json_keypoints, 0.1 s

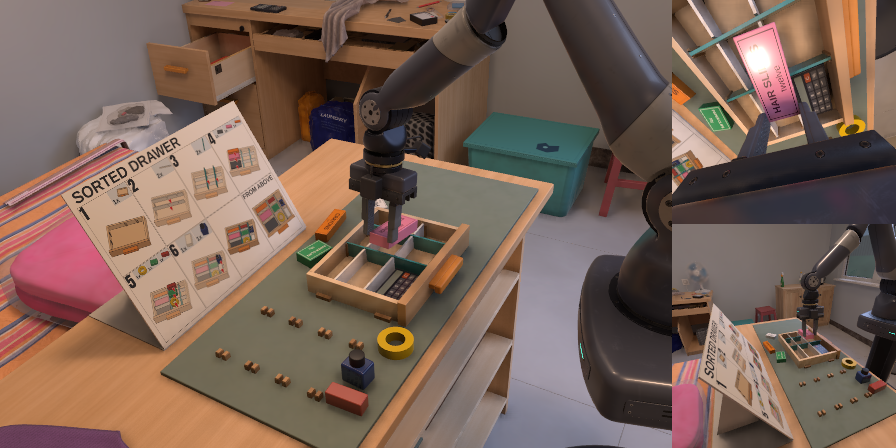R 507 -143 110, 5 13 -99, -92 38 1, 41. Base. Camera 284 801 741, 26 -81 -53, -96 -26 -7
{"arm": {"points": [501.5, -158.2, 228.7, 535.1, -154.7, 109.6, 478.8, -131.4, 110.0]}, "base": [0.0, 0.0, 0.000]}

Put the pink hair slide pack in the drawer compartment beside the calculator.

{"arm": {"points": [528.7, -116.8, 227.3, 561.2, -106.2, 108.9, 507.8, -88.3, 109.3]}, "base": [-0.1, 0.0, 0.000]}
